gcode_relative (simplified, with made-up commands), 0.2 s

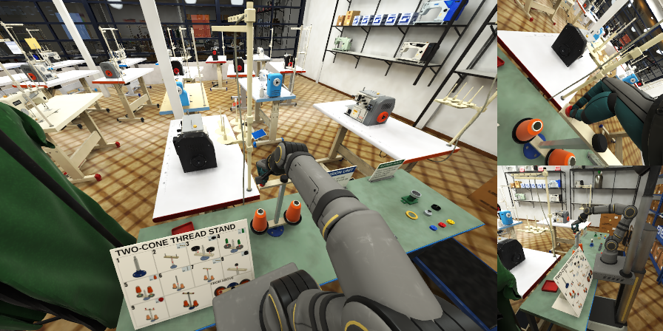R 385 -65 359, 4 -1 -100, 100 1 4, 0, tips 12 31 105, 14 43 105, 6 36 60. Base. Camera 17 129 775, 72 -27 -64, -36 -93 0

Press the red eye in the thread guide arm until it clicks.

G4 P0
